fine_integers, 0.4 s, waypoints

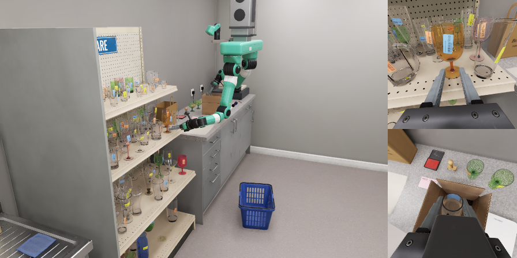R 445 -378 436, 43 34 -83, 34 -92 -20, 46. L 317 509 387, 95 -1 -31, -1 -100 0, 35. Base. Camera -759 2255 1062, 44 -84 -32, -89 -46 -1
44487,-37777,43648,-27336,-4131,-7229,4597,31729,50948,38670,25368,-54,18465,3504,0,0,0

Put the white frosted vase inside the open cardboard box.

42916,-37633,37870,-28495,-2965,-3825,3598,36358,51020,37861,25376,-52,18478,3504,-2,2,-4
